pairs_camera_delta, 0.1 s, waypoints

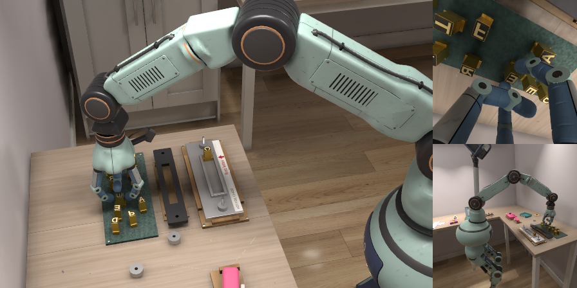R -212 104 1232, 0 76 65, 13 64 -76, 33, tips 0 28 102, 20 11 147, -20 11 147. Base. Camera 922, 0 -76 -65

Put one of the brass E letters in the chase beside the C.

position x=+0 y=-1 z=-1 rotation rx=+0.0 ry=+0.0 rz=-0.7 grip=-3 thumb thumb_x=+0 thumb_y=+0 thumb_z=+0 index index_x=-3 index_y=-2 index_z=+1 middle middle_x=+3 middle_y=-2 middle_z=+1 | base forward=+0 left=+0 turn_left=+0.0
